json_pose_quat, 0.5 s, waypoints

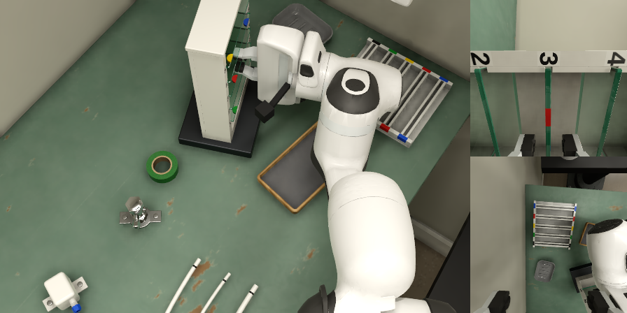R 441 -457 326, 0 0 -100, 0 100 0, 80. L 658 -243 187, 95 32 0, 0 0 100, 28. Camera 275 304 1170, 26 -35 -90, -84 -54 -4
{"right": {"position": [0.441, -0.457, 0.326], "rotation": [0.000, 0.000, -1.000, 0.000], "gripper": 0.080}, "left": {"position": [0.658, -0.243, 0.187], "rotation": [0.413, 0.414, 0.574, 0.574], "gripper": 0.028}}

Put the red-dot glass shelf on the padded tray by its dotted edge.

{"right": {"position": [0.440, -0.457, 0.326]}, "left": {"position": [0.657, -0.244, 0.187], "gripper": 0.000}}
